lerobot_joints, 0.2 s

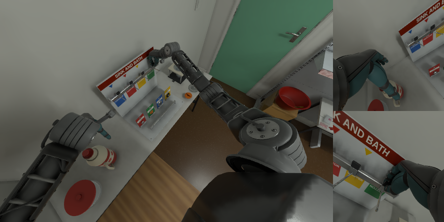R joints 38 39 -4 62 47 -54 -18, 702 -541 314, 24 0 -97, 97 0 24, 5, tips 15 38 124, 24 59 127, 6 59 126, -10 43 56. L joints 75 23 -73 109 44 -98 75, 522 -1 422, 0 0 -100, -100 0 0, 96, tips 15 12 123, 21 -106 124, 4 -106 125, -13 -107 122. Torso joints 532. Camera 200 -51 872, 29 -37 -88, -79 -61 0
{"right_j1.pos": 38.4, "right_j2.pos": 39.0, "right_j3.pos": -3.8, "right_j4.pos": 62.3, "right_j5.pos": 47.3, "right_j6.pos": -54.4, "right_j7.pos": -18.0, "right_grip.pos": 6, "right_thumb_x.pos": 14.7, "right_thumb_y.pos": 38.3, "right_thumb_z.pos": 124.1, "right_index_x.pos": 24.5, "right_index_y.pos": 58.6, "right_index_z.pos": 126.5, "right_middle_x.pos": 6.4, "right_middle_y.pos": 58.7, "right_middle_z.pos": 126.2, "right_ring_x.pos": -10.2, "right_ring_y.pos": 42.7, "right_ring_z.pos": 56.3, "left_j1.pos": 75.3, "left_j2.pos": 22.9, "left_j3.pos": -72.6, "left_j4.pos": 108.7, "left_j5.pos": 43.6, "left_j6.pos": -97.5, "left_j7.pos": 74.9, "left_grip.pos": 100, "left_thumb_x.pos": 15.1, "left_thumb_y.pos": 12.0, "left_thumb_z.pos": 123.1, "left_index_x.pos": 21.1, "left_index_y.pos": -105.7, "left_index_z.pos": 124.2, "left_middle_x.pos": 4.0, "left_middle_y.pos": -106.2, "left_middle_z.pos": 125.3, "left_ring_x.pos": -12.5, "left_ring_y.pos": -106.9, "left_ring_z.pos": 121.6, "t1.pos": 532.3}

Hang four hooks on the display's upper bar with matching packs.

{"right_j1.pos": 38.5, "right_j2.pos": 39.6, "right_j3.pos": -3.4, "right_j4.pos": 64.0, "right_j5.pos": 47.4, "right_j6.pos": -55.6, "right_j7.pos": -17.0, "right_grip.pos": 17, "right_thumb_x.pos": 14.7, "right_thumb_y.pos": 31.3, "right_thumb_z.pos": 124.1, "right_index_x.pos": 24.5, "right_index_y.pos": 64.6, "right_index_z.pos": 125.5, "right_middle_x.pos": 6.4, "right_middle_y.pos": 63.7, "right_middle_z.pos": 125.2, "right_ring_x.pos": -10.2, "right_ring_y.pos": 40.7, "right_ring_z.pos": 61.3, "left_j1.pos": 75.3, "left_j2.pos": 22.9, "left_j3.pos": -72.6, "left_j4.pos": 108.6, "left_j5.pos": 43.6, "left_j6.pos": -97.5, "left_j7.pos": 74.9, "left_grip.pos": 100, "left_thumb_x.pos": 15.1, "left_thumb_y.pos": 12.0, "left_thumb_z.pos": 123.1, "left_index_x.pos": 21.1, "left_index_y.pos": -105.7, "left_index_z.pos": 124.2, "left_middle_x.pos": 4.0, "left_middle_y.pos": -106.2, "left_middle_z.pos": 125.3, "left_ring_x.pos": -12.5, "left_ring_y.pos": -106.9, "left_ring_z.pos": 121.6, "t1.pos": 532.3}
